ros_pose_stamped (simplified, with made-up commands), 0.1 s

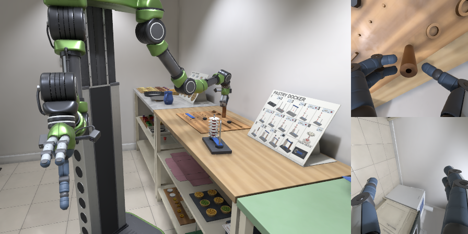R 533 -535 228, 74 -51 -45, 37 -25 89, 126, tips 0 -75 146, 12 74 147, -12 74 147. L 210 852 89, 0 0 -100, -20 98 0, 42, tips 0 30 130, 12 -29 131, -12 -29 131. Base. Camera 976 -742 482, -58 77 -26, 80 61 1
right_pose: {position: {x: 0.5329, y: -0.5351, z: 0.2276}, orientation: {x: 0.753, y: 0.398, z: 0.243, w: 0.464}}
right_gripper: {position: 0.1261}
right_thumb: {thumb_x: 0.0000, thumb_y: -0.0749, thumb_z: 0.1456}
right_index: {index_x: 0.0115, index_y: 0.0737, index_z: 0.1467}
right_middle: {middle_x: -0.0115, middle_y: 0.0737, middle_z: 0.1467}
left_pose: {position: {x: 0.2102, y: 0.8522, z: 0.0890}, orientation: {x: 0.100, y: -0.995, z: 0.000, w: 0.001}}
left_gripper: {position: 0.0425}
left_thumb: {thumb_x: 0.0000, thumb_y: 0.0305, thumb_z: 0.1300}
left_index: {index_x: 0.0115, index_y: -0.0293, index_z: 0.1310}
left_middle: {middle_x: -0.0115, middle_y: -0.0288, middle_z: 0.1306}
base: {forward: 0.0000, left: 0.0000, turn_left: 0.000}

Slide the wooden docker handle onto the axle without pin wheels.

right_pose: {position: {x: 0.5329, y: -0.5352, z: 0.2276}, orientation: {x: 0.754, y: 0.398, z: 0.243, w: 0.463}}
right_index: {index_x: 0.0115, index_y: 0.0736, index_z: 0.1468}
right_middle: {middle_x: -0.0115, middle_y: 0.0736, middle_z: 0.1468}
left_pose: {position: {x: 0.2101, y: 0.8514, z: 0.0892}, orientation: {x: 0.100, y: -0.995, z: 0.000, w: 0.001}}
left_gripper: {position: 0.0426}
left_thumb: {thumb_x: 0.0000, thumb_y: 0.0305, thumb_z: 0.1299}
left_index: {index_x: 0.0115, index_y: -0.0303, index_z: 0.1309}
left_middle: {middle_x: -0.0115, middle_y: -0.0293, middle_z: 0.1303}
base: {forward: 0.0001, left: -0.0001, turn_left: 0.000}
